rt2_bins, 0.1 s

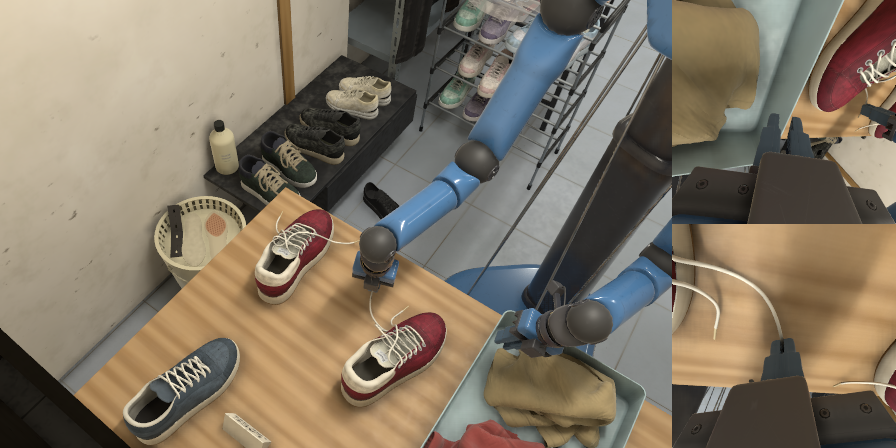R 555 -163 843, -12 -10 -99, 63 -78 0, 2. L 440 131 920, 18 -43 -88, 46 -76 47, 13. Base. Camera 1045 342 2039, -35 -47 -81, -82 57 2

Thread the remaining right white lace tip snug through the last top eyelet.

0 128 128 128 128 128 127 255 128 128 128 128 128 128 220 128 128 128
